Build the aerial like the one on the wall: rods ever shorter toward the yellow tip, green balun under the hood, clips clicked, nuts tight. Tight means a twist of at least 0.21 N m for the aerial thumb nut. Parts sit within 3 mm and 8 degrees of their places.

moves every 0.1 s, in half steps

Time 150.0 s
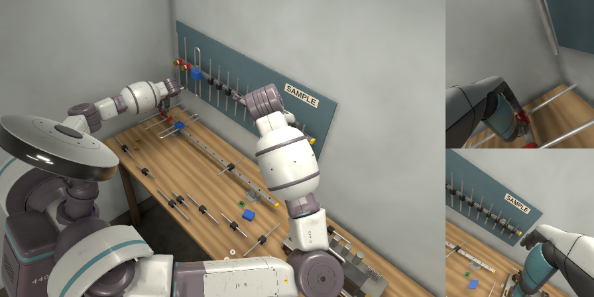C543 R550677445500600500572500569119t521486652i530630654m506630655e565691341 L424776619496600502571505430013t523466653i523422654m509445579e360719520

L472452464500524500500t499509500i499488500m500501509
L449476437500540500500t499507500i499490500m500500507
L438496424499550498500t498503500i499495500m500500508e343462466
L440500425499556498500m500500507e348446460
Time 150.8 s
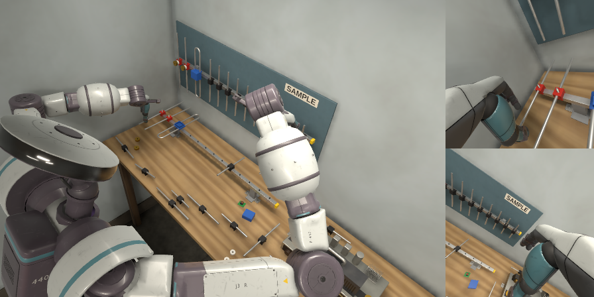C543 R550677445500600500572500569119t521486652i530630654m506630655e565691341 L405771594497600505512506401027t521475653i522409654m509446592e310700506

L451504436497558497500
L449506437498558496500
L449506437498558496500
L451508434497558499500
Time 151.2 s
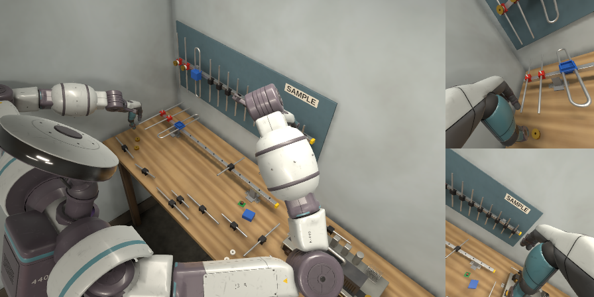C543 R550677445500600500572500569119t521486652i530630654m506630655e565691341 L396772582500600506476505403027t521475653i522409654m509446592e293682494

L450514432497558499500
L448524433497556497500e465432452
L453538440497552497500e477448466
L459548450497546497500
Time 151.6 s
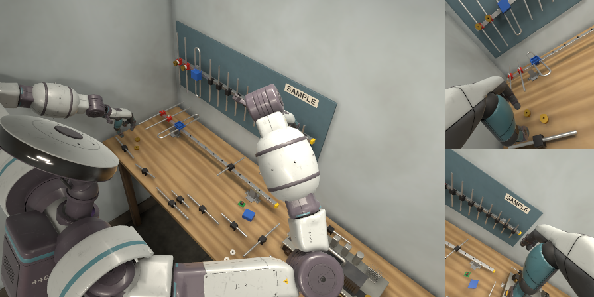C543 R550677445500600500572500569119t521486652i530630654m506630655e565691341 L384777566502600504435505424027t521475653i522409654m509446592e286668484

L472554470499534498500
L486554488499522498500
L498536496
hold
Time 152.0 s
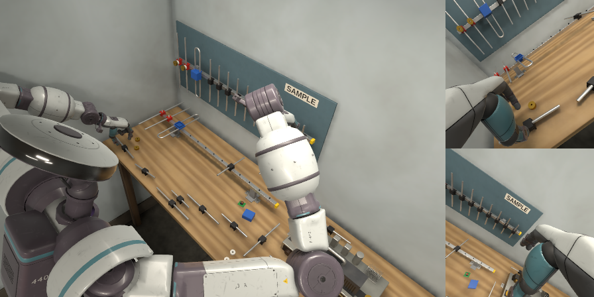C543 R550677445500600500572500569119t521486652i530630654m506630655e565691341 L381786562504600504423505437027t521475653i522409654m509446592e287666486

hold
hold
hold
hold
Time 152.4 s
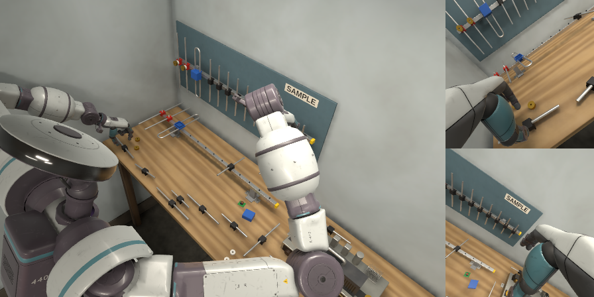C543 R550677445500600500572500569119t521486652i530630654m506630655e565691341 L381786562504600504423505436027t521475653i522409654m509446592e287667486

hold
L497524499t500499500
L495546498t500495500i500504500
L497552499
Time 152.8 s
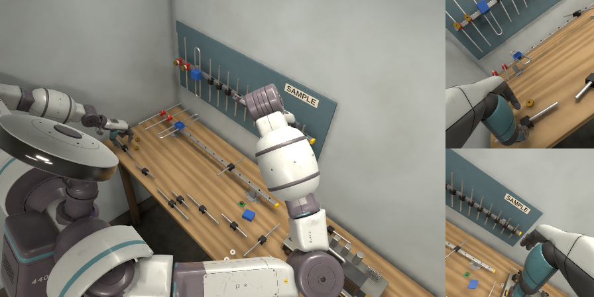C543 R550677445500600500572500569119t521486652i530630654m506630655e565691341 L380791561504600503423505436025t521473653i522410654m509446592e288669487

L499538503t500496500i500504500
L498520501t500497500i501504500
L500506500501502502500t500497500i501504500
Lt500497500i501504500
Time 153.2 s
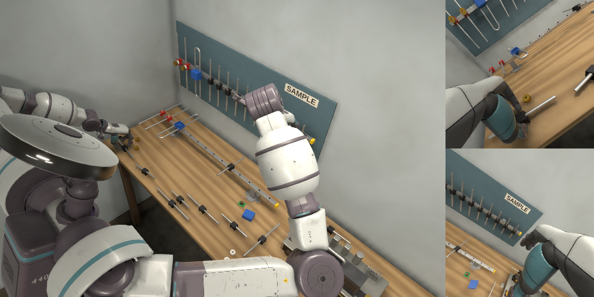C543 R550677445500600500572500569119t521486652i530630654m506630655e565691341 L380796562503600503423505437018t522469653i523416655m509446592e289672489

L500500500500500500500t500496500i500504500
L500500500t500496500i500504500
Lt500496500i500504500
Lt499496500i500504500
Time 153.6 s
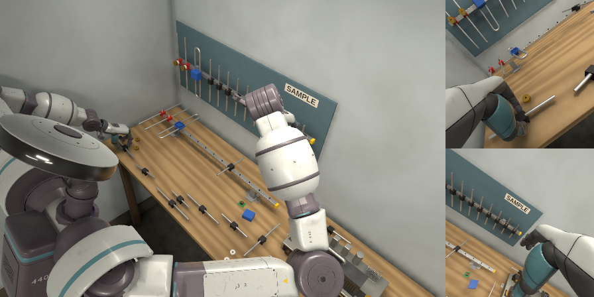C543 R550677445500600500572500569119t521486652i530630654m506630655e565691341 L380796562503600504423505437011t522464653i523420655m509446592e289672489

L500496500t499496500i500504500
L500480500t501494498i501506498
L502458499500502500500t503479493i504521493m500500497
L507432497501510502500t504465486i506533485m500501496e490468482
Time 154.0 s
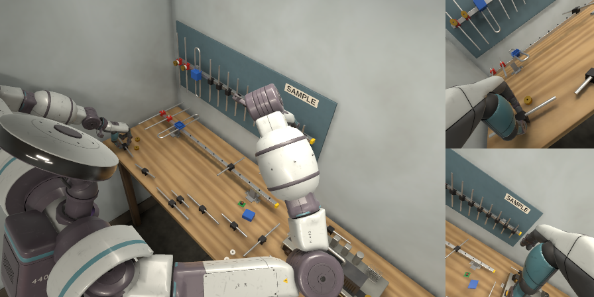C543 R550677445500600500572500569119t521486652i530630654m506630655e565691341 L380794562503600504423505437008t521462653i524422654m509445592e288669488

L517416495501518502500t505462484i507537483e486470478
L544410490503526501500t506462484i506537482m500500496
L571418483503530501500m500500496
L596442481503534501500m500500496
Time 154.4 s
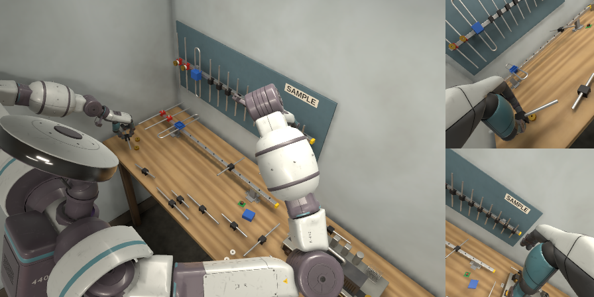C543 R550677445500600500572500569119t521486652i530630654m506630655e565691341 L389774560503600505413505451006t519461652i524424654m509446586e286666485

L609468480503538501500m500500496
L613488479503538501500
L614496478503538501500t508462483i507536483m500500496
L614498476504540500500
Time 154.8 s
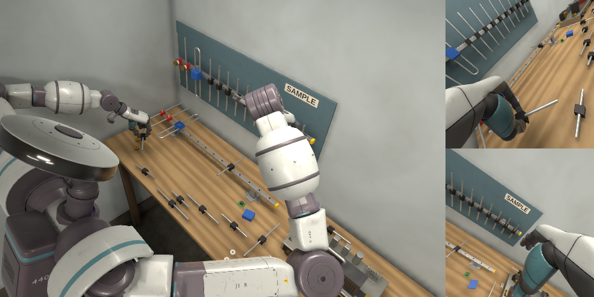C543 R550677445500600499572500569119t521486652i530630654m506630655e565691341 L412770555503600507403504477005t519460652i524424654m509446582e293680493

L612498477504542500500
L611498479504542498500t509463484i507537483m500499498
L611500479504542498500
L610502478506542498500e584580545
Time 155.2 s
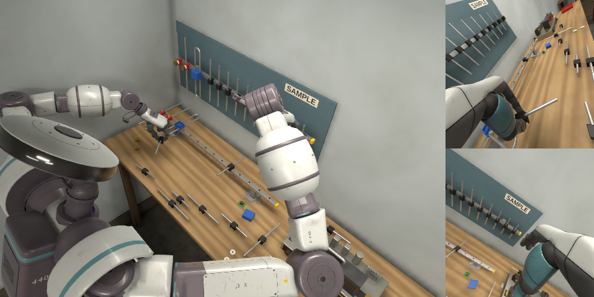C543 R550677445500600500572500569119t521486652i530630654m506630655e565691341 L436770550506599509400505509006t521460652i524423654m509445579e307699504

L612500477506540498500e592572544
L612498477506540498500
L612500477506540500500
L613498479506538498500
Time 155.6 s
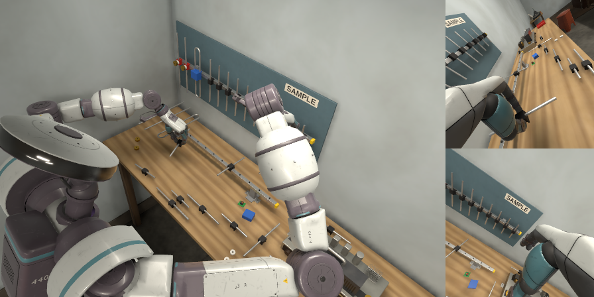C543 R550677445500600500572500569119t521486652i530630654m506630655e565691341 L460769545510599511408505538006t521460652i524423654m509445579e328714512

L614500478504536498500
L614500478504534498500e625540523
L614500478504532498500e623528520
L602502479504528498500
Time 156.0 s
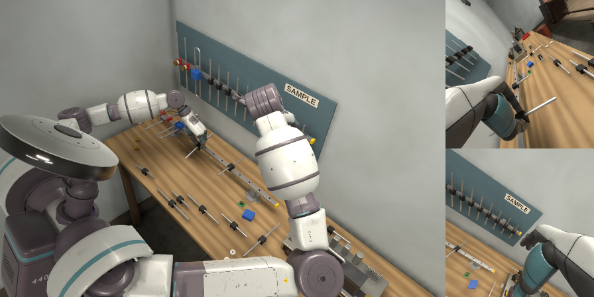C543 R550677445500600500572500569119t521486652i530630654m506630655e565690341 L485769541514599510421505561006t521460652i524423654m509445579e354723517

L585510481504522498500
L558520489501514497500
L534530492501508497500
L512524497
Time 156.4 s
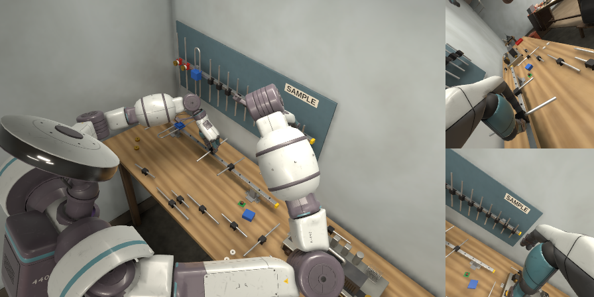C543 R550677445500600500572500569119t521486652i530630654m506630655e565691341 L499773538516598509429505570006t521460652i524423654m509445579e369728517

hold
hold
hold
hold
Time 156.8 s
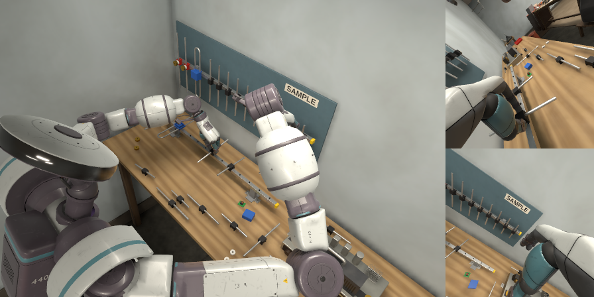C543 R550677445500600500572500569119t521486652i530630654m506630655e565691341 L499774538517598510429505570006t521460652i524423654m509445579e369728517

L499504498502498499500
L497508499505498496500
L497512499504498494500
L497512499
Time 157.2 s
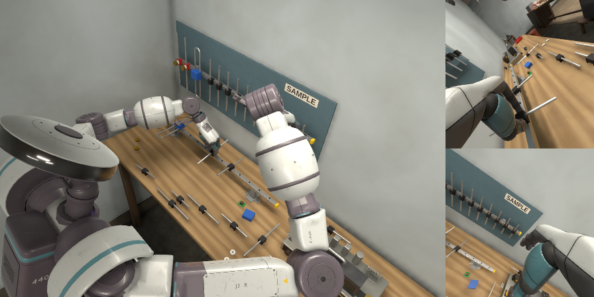C543 R550677445500600500572500569119t521486652i530630654m506630655e565691341 L499776537519597512428505570006t521460652i524423654m509445579e367729517

L501510502
L505504507
L509502507496500506500
L509502507488500514500
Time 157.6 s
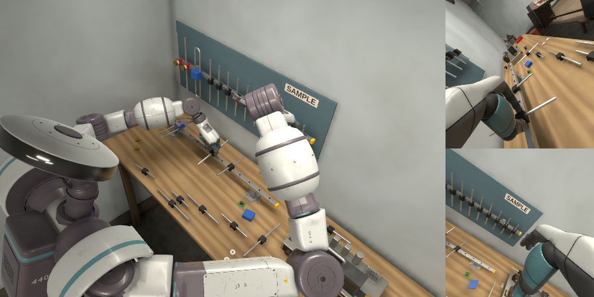C543 R550677445500600500572500569119t521486652i530630654m506630655e565691341 L499777538518598511428505569006t521460652i524423654m509445579e369730517

L510502509482500519500
L508502510481500521500
L507504506485500517500
L503506501493500509500
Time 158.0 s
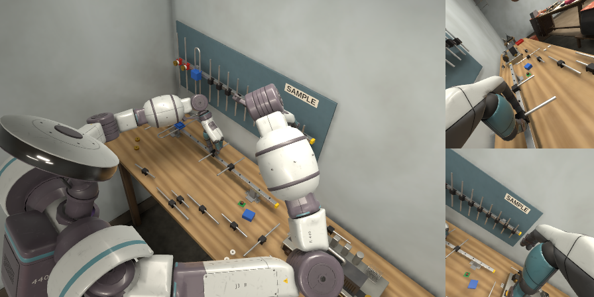C543 R550677445500600500572500569119t521486652i530630654m506630655e565691341 L501778539505600499428504569006t522461652i524423654m509445579e380729517

L499508498e505494502
L499510498
L499512498
L499516498
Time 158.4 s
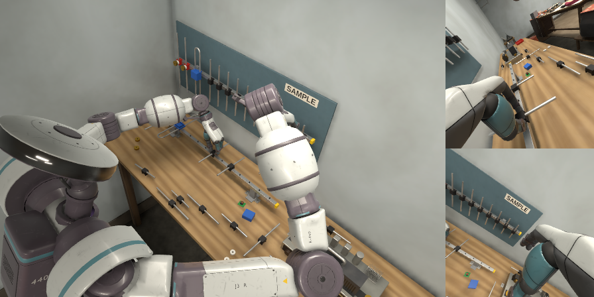C543 R549677445500600500572500569119t521486652i530630654m506630655e565691341 L500779539503600498427504569006t522460652i524423654m509445579e381728517

L499522498
L500526500500500500500
L500530500t505462484m500499500
L499532498
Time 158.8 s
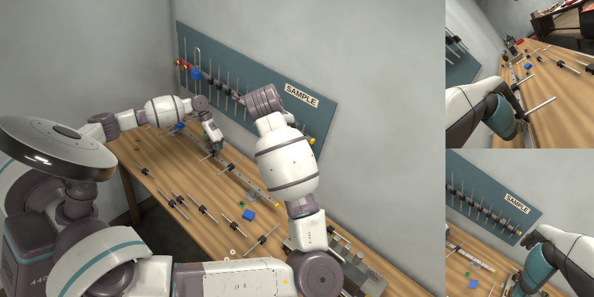C543 R549677445500600500572500569119t521486652i530630654m506630655e565691341 L500779539504600498427504568006t521460652i524423654m509445579e380728517

L499538498
L500542500
R504504505 L503504501
R505504507
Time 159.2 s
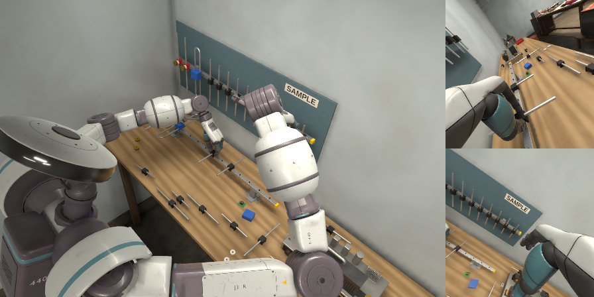C543 R549677444500600500572500569119t521486652i530630654m506630655e565691341 L500779539504600499427504568006t520460652i524423654m509444578e381729517

hold
hold
hold
hold
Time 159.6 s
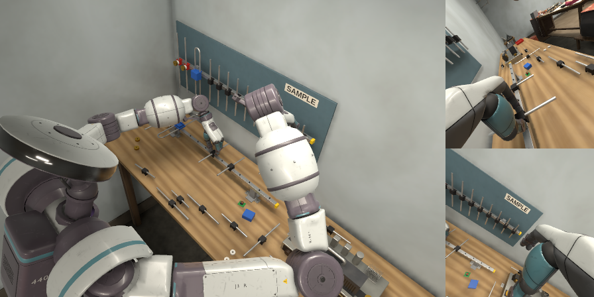C543 R549677445500600500572500569119t521486652i530630654m506630655e565691341 L500779539504600498427504569006t521461652i524424654m509444578e381729517

L501504497t503474491i504525491
L501502497t501494498i501506498
Lt500501500i500499500
L500500500
